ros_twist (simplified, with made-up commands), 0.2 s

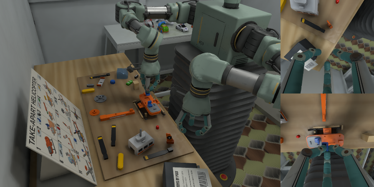R 391 5 128, 1 -1 -100, -55 -83 0, 4, tips 0 -10 147, 9 6 147, -8 5 146. L 364 315 158, 1 0 -100, -56 -83 0, 38, tips 0 27 147, 23 -14 147, -23 -13 147. Base. Camera 734 745 686, -31 -75 -58, -93 37 2

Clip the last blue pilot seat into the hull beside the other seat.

right_twist: {linear: {x: -0.052, y: 0.081, z: -0.094}, angular: {x: -0.01, y: -0.01, z: 0.13}}
right_gripper: {position: 0.000}
right_thumb: {thumb_x: 0.000, thumb_y: 0.000, thumb_z: 0.000}
right_index: {index_x: 0.000, index_y: 0.000, index_z: 0.000}
right_middle: {middle_x: 0.000, middle_y: 0.000, middle_z: 0.000}
left_twist: {linear: {x: 0.000, y: 0.002, z: 0.000}, angular: {x: 0.00, y: 0.00, z: 0.00}}
left_gripper: {position: 0.038}
left_thumb: {thumb_x: 0.000, thumb_y: 0.000, thumb_z: 0.000}
left_index: {index_x: 0.000, index_y: 0.000, index_z: 0.000}
left_middle: {middle_x: 0.000, middle_y: 0.000, middle_z: 0.000}
cmd_vel: {linear: {x: 0.000, y: 0.000}, angular: {z: 0.00}}
